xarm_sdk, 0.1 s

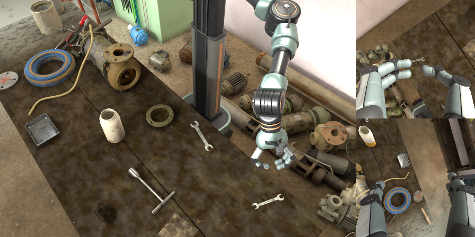R 714 -246 583, 50 30 -81, 86 -30 42, 126, tips 0 -75 146, 12 74 147, -12 74 147. L 387 830 264, 14 40 -90, 81 -57 -13, 17, tips 0 18 128, 12 -16 129, -12 -16 129. Camera 865 1013 1106, -35 -50 -79, -77 63 -5
right.set_servo_cartesian([713.7, -246.1, 583.2, 152.5, -23.8, 82.8])
right.set_gripper_position(850)
right.move_thumb(0.0, -74.9, 145.6)
right.move_index(11.5, 73.7, 146.7)
right.move_middle(-11.5, 73.7, 146.7)
left.set_servo_cartesian([387.4, 829.7, 264.4, -172.0, -24.2, 51.5])
left.set_gripper_position(115)
left.move_thumb(0.0, 18.5, 127.7)
left.move_index(11.5, -15.7, 129.2)
left.move_middle(-11.5, -15.7, 129.2)

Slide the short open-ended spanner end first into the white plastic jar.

right.set_servo_cartesian([714.0, -246.5, 583.0, 152.6, -23.7, 82.7])
right.move_index(11.5, 73.6, 146.8)
right.move_middle(-11.5, 73.6, 146.8)
left.set_servo_cartesian([375.1, 839.3, 255.5, -169.8, -23.8, 50.1])
left.set_gripper_position(144)
left.move_thumb(0.0, 20.0, 129.3)
left.move_index(11.5, -18.8, 130.2)
left.move_middle(-11.5, -18.8, 130.2)
